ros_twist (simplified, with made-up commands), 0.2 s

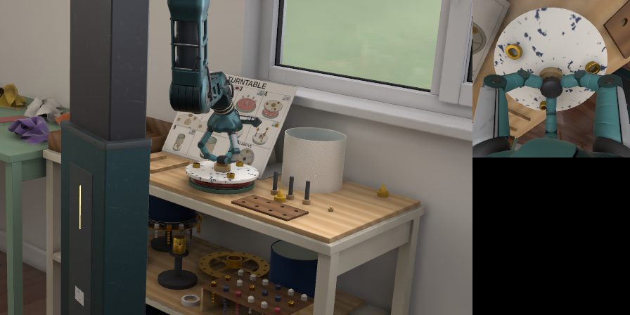R 377 252 864, 0 -1 -100, -90 -44 0, 34, tips 0 -24 137, 22 13 136, -22 13 136. Base. Camera -869 -1530 1449, 57 78 -25, 82 -57 6

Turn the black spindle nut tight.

twist: {linear: {x: -0.002, y: 0.000, z: 0.001}, angular: {x: -0.01, y: 0.00, z: -1.20}}
gripper: {position: 0.018}
thumb: {thumb_x: 0.000, thumb_y: 0.015, thumb_z: -0.016}
index: {index_x: -0.028, index_y: -0.016, index_z: -0.022}
middle: {middle_x: 0.029, middle_y: -0.019, middle_z: -0.021}
cmd_vel: {linear: {x: 0.000, y: 0.000}, angular: {z: 0.00}}
